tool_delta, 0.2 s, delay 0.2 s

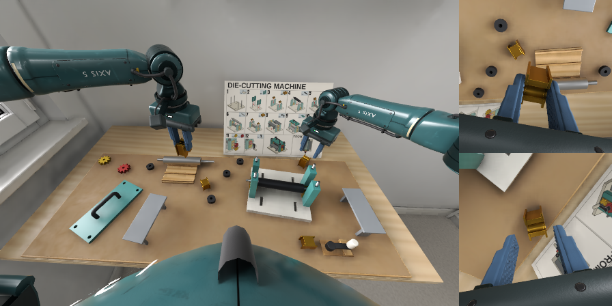R 300 450 460, -1 100 0, -68 0 73, 44. L -132 324 359, -2 100 0, -94 -2 33, 27. Base. Camera 539, 0 71 71, 100 0 0

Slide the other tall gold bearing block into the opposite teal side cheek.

R500500500500500500500 L473404498500499492474
